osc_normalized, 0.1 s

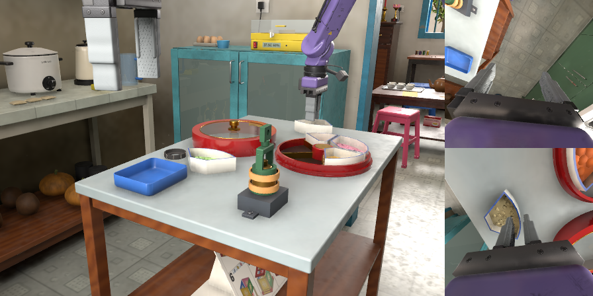R 393 -542 62, 0 0 -100, 35 94 0, 22. L 594 245 281, 0 0 -100, 0 100 0, 94. Base. Camera 375 671 339, 23 -92 -31, -97 -24 0

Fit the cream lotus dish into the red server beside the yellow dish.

[0.004, 0.004, -0.037, 0.010, 0.010, 0.003, 0.53, 0.000, 0.000, 0.000, 0.000, 0.000, 0.000, -1.00, 0.000, 0.000, 0.000]
